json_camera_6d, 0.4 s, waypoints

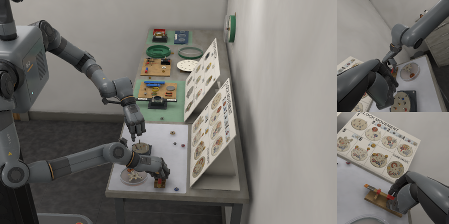R -33 246 1564, 31 68 67, 95 -19 -25, 13, tips 17 31 124, 25 61 125, 6 61 125, -13 40 67. L -138 106 1648, 10 93 36, -45 -28 85, 0, tips 23 -44 81, 24 -47 124, 6 -44 75, -13 -40 67. Base. Camera 1092, 1 -84 -55
{"right": {"position": [-0.033, 0.246, 1.564], "rotation": [0.040, -0.712, 0.701, 0.951, -0.188, -0.246], "gripper": 0.013, "thumb": [0.017, 0.031, 0.124], "index": [0.025, 0.061, 0.125], "middle": [0.006, 0.061, 0.125], "ring": [-0.013, 0.040, 0.067]}, "left": {"position": [-0.138, 0.106, 1.648], "rotation": [-0.889, 0.249, -0.384, -0.446, -0.279, 0.850], "gripper": 0.000, "thumb": [0.023, -0.044, 0.081], "index": [0.024, -0.047, 0.124], "middle": [0.006, -0.044, 0.075], "ring": [-0.013, -0.040, 0.067]}, "base": [0.000, 0.000, 0.000]}

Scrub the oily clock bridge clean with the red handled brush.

{"right": {"position": [-0.033, 0.246, 1.564], "rotation": [0.040, -0.713, 0.700, 0.951, -0.189, -0.246], "gripper": 0.000, "thumb": [0.019, 0.052, 0.116], "index": [0.024, 0.050, 0.121], "middle": [0.006, 0.051, 0.120], "ring": [-0.013, 0.040, 0.064]}, "left": {"position": [-0.138, 0.106, 1.648], "rotation": [-0.889, 0.250, -0.384, -0.446, -0.279, 0.851], "gripper": 0.000, "thumb": [0.023, -0.044, 0.081], "index": [0.023, -0.048, 0.123], "middle": [0.006, -0.044, 0.075], "ring": [-0.013, -0.040, 0.068]}, "base": [0.000, 0.000, 0.000]}
